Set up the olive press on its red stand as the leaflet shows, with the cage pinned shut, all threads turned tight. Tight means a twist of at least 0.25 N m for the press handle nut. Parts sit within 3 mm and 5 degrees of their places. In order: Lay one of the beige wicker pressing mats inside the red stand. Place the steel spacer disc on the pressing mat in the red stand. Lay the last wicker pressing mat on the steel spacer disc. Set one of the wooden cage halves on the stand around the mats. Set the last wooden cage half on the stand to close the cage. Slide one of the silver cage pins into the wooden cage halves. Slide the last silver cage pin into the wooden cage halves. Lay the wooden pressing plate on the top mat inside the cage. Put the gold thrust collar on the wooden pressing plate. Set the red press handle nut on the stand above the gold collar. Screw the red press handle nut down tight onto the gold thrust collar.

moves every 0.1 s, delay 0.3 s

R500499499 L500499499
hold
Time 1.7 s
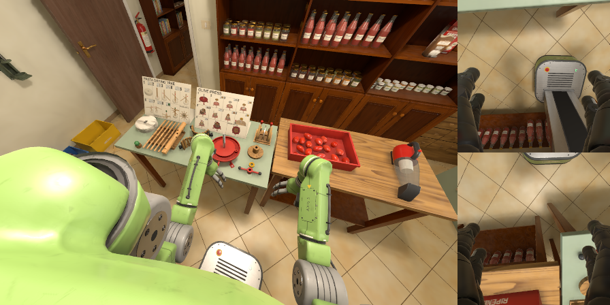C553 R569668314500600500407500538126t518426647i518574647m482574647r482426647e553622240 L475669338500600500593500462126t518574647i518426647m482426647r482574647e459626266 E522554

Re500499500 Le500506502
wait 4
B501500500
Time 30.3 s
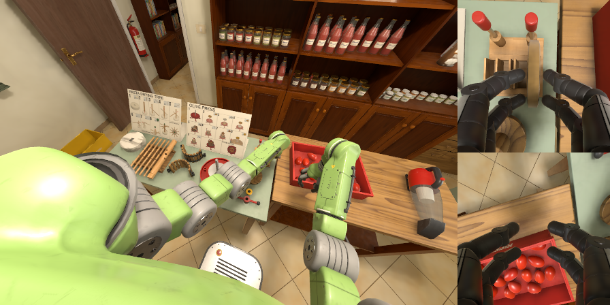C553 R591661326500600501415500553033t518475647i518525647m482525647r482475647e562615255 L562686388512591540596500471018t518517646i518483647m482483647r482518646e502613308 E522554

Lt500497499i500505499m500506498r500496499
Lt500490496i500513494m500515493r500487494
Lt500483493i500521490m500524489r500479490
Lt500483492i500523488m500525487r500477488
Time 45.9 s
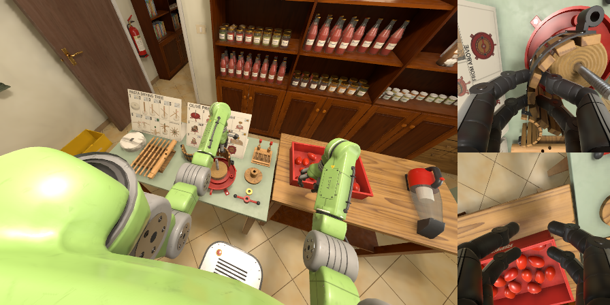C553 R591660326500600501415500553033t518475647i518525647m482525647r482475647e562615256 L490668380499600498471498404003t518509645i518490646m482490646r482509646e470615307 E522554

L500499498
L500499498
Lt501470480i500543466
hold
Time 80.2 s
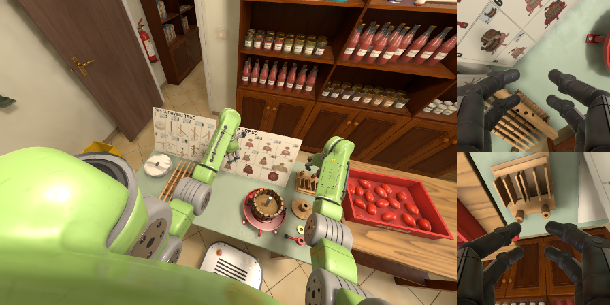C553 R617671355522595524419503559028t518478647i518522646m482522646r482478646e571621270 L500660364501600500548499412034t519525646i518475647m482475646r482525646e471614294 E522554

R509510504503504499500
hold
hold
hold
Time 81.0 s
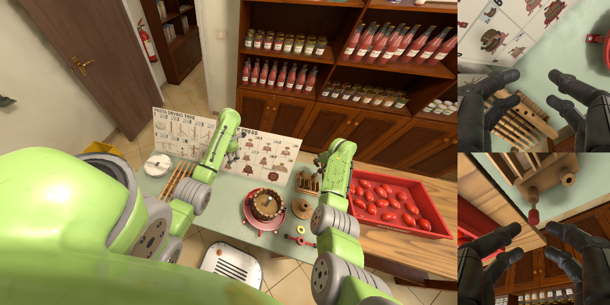C553 R628676360528592527431500573028t518478647i518522646m482522646r482478646e575620274 L500660364501600500548499412034t519525646i518475647m482475646r482525646e471614294 E522554

R505514504t500503500i500498500m500498500r500502500
R504513503t500505500i500496500m500496500r500504500
R502510502i500496500m500496500r500504500
R501505500t500505500i500496500m500496500r500504500
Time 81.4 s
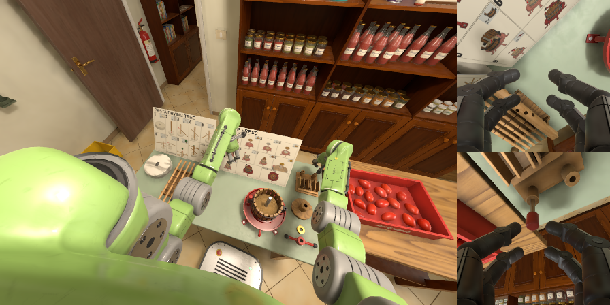C553 R630682362529592526432500573027t518479647i518522646m482521646r482479646e576618277 L500660364501600500548499412034t519525646i518475647m482475646r482525646e471614294 E522554

Rt500505500i500496500m500496500r500504500
Rt500505500i500496500m500496500r500504500
Rt500502500i500499500m500496500r500504500
Rt500499500i500501500m500496500r500504500
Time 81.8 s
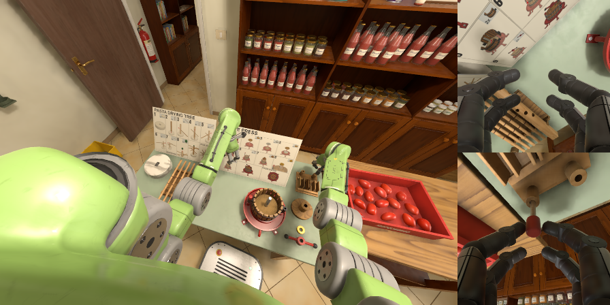C553 R631685363529592527432500573016t518485647i518518646m482517646r482483646e577618278 L500660364501600500548499412034t519525646i518475647m482475646r482525646e471614294 E522554

Rm500496500r500504500
Rm500496500r500504500
Ri500499500m500495500r500504500
Rm500495500r500505500
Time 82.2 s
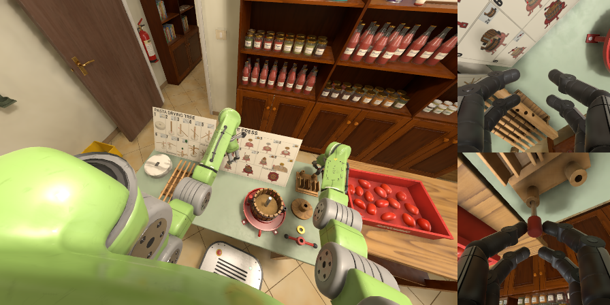C553 R631685363529592527432500573017t518485647i518518647m482512646r482488646e577618278 L500660364501600500548499412034t519525646i518475647m482475646r482525646e471614294 E522554

Rm500495500r500505500
Rt500502500i500498500m500499500r500501500
Rt500510497i500487496m500489495r500511495
Rt500517493i500476490m500479488r500521488
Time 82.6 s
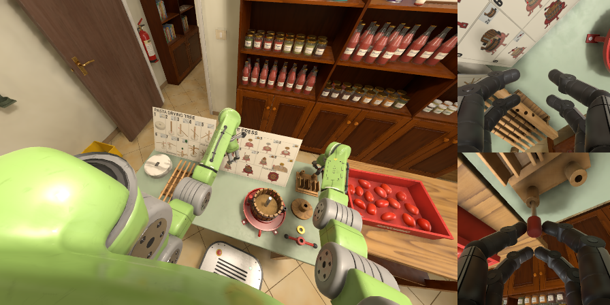C553 R631685363529592527432500573016t518485647i518518647m482507647r482493647e577618278 L500660364501600500548499412034t519525646i518475647m482475646r482525646e471614294 E522554

Rt500521490i500470485m500472483r500527483
hold
Rt500521490i500471485r500526484
hold
hold
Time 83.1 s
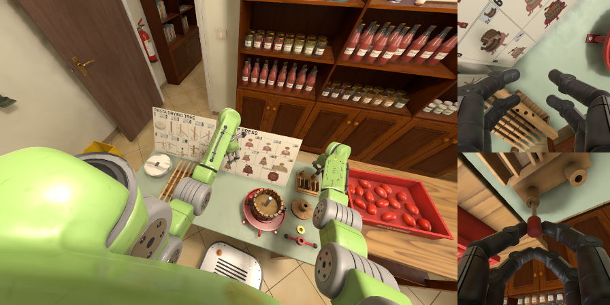C553 R631685363529592527432500573011t518488647i518515647m482505645r482495645e577618278 L500660364501600500548499412034t519525646i518475647m482475646r482525646e471614294 E522554

hold
R499488499 L503499507
R499477498 L506499516
R499467496 L509499524
R498461490 L510500527501500500500e511495527
R496461474502501501500 L509499523e510498524
R493466457503502502500 L506498515501500500500
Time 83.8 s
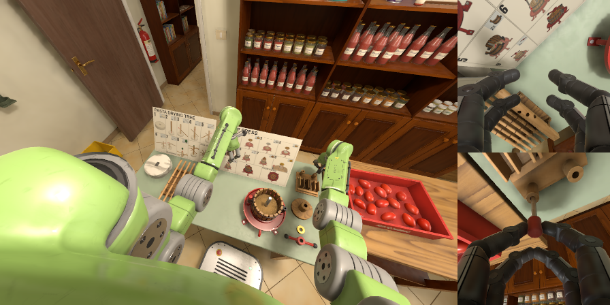C553 R631679363529592527431500573011t518488647i518515647m482505645r482495645e576618277 L502660369500600499548499412034t519525646i518475647m482475646r482525646e473612301 E522554

R491469446503503502500 L503498506
R491469442503503503500
R492473447503503503500
R493478456502503502500 L499499499
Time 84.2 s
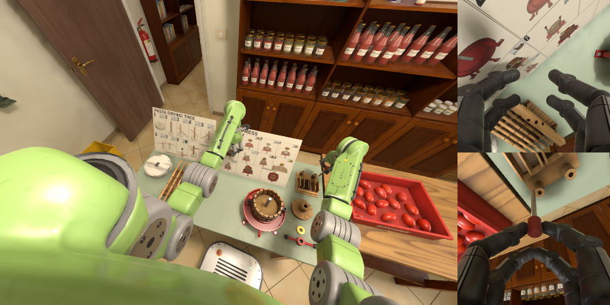C553 R629664349528591530433496574011t518488647i518515647m482505645r482495645e572624262 L505661378500600499548499413034t519525646i518475647m482475646r482525646e476611307 E522554

R495484469501502502500
R497489480
R499495489
hold
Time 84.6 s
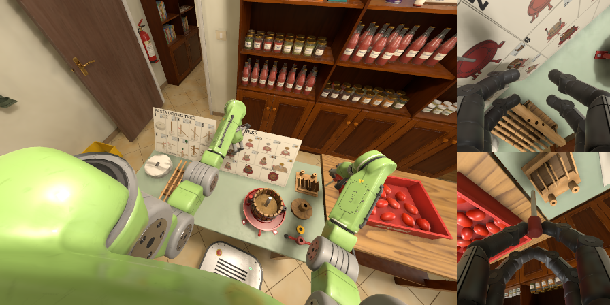C553 R625652330527590534436490576011t518488647i518515647m482505645r482495645e567628250 L505661379500600500548500413034t519525646i518475647m482475646r482525646e476611309 E522554

hold
hold
hold
R499499499
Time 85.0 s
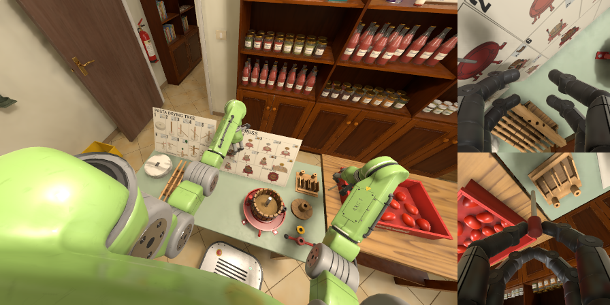C553 R625651325526591533436490576011t518488647i518515647m482505645r482495645e567627248 L505661378500600500548500413034t519525646i518475647m482475646r482525646e476611308 E522554

R499499499 L498499499
hold
hold
hold
